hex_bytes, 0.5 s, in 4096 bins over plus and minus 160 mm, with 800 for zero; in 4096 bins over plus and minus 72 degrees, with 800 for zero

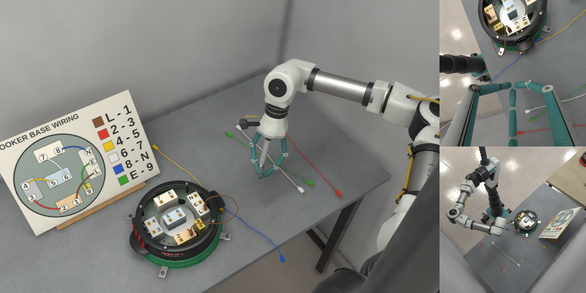R 135 954 700, -10 96 -24, 34 27 90, 8, tips 0 -10 199, 9 5 200, -9 5 199. Base. Camera 1127, 1 77 64, 100 -1 0

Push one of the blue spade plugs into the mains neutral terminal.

9127DABFAA0C842892F43800800800800800800800800800800800800
